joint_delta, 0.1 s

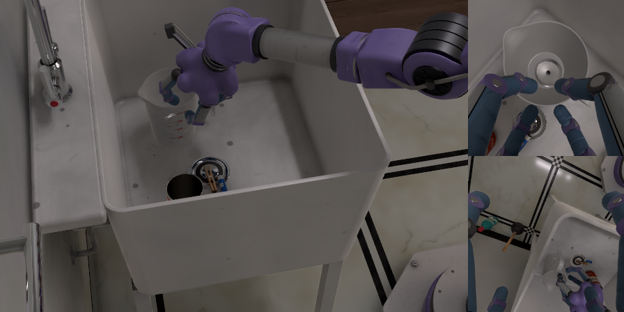R joints 46 -6 67 115 149 20, 709 -203 393, 0 0 -100, -20 98 0, 195, tips 0 -110 179, 109 0 179, 0 109 179, -109 0 179. L joints 45 -11 28 160 57 -67, 794 89 141, 40 -11 -91, 44 -85 29, 42, tips 0 31 179, 30 0 179, 0 -30 179, -30 0 179. Camera 329 986 1233, 23 -57 -79, -92 -38 1

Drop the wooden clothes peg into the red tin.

L537502418513451523499t500498500i498500500m500502500r502500500
